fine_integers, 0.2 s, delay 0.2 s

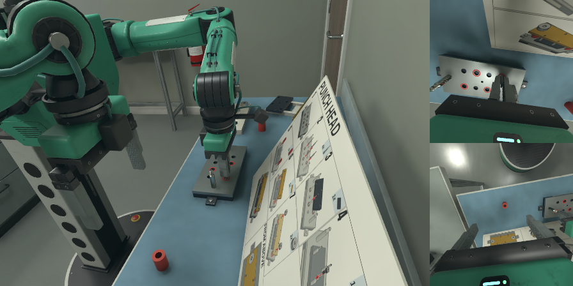R 467 -350 213, 0 0 -100, 0 100 0, 110. L 550 -99 49, -1 0 -100, -1 -100 0, 6. Base. Camera 708 -582 454, -29 79 -54, 96 26 -13
46692,-35045,21306,75,-31381,-51,11000,55020,-9926,4922,-31377,115,163,636,0,0,0

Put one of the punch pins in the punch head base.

46712,-35053,21290,73,-31382,-55,11000,54962,-9910,4823,-31381,121,186,1836,2,0,1
